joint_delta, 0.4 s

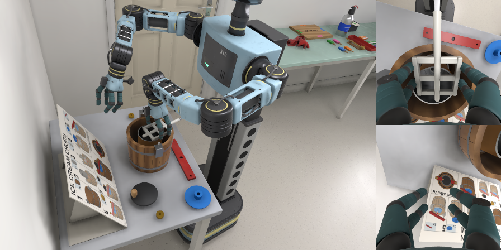R joints 87 46 -91 110 70 -75 -34, 523 -141 228, 35 7 -93, -17 99 1, 42, tips 18 -29 131, 19 29 131, -19 29 131, -19 -29 131. L joints 87 17 -99 103 91 -85 -1, 363 6 169, -11 6 -99, -4 100 7, 81, tips 19 46 131, 19 -51 132, -19 -51 131, -19 46 131. Torso joints 770. Base. Camera 797 737 952, -47 -59 -66, -84 53 12

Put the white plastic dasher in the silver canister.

R520524550522567433680501t500500500i500500500m500500500r500500500 L503499503500504495501485t500471496i500547492m500547492r500457491 B500500500
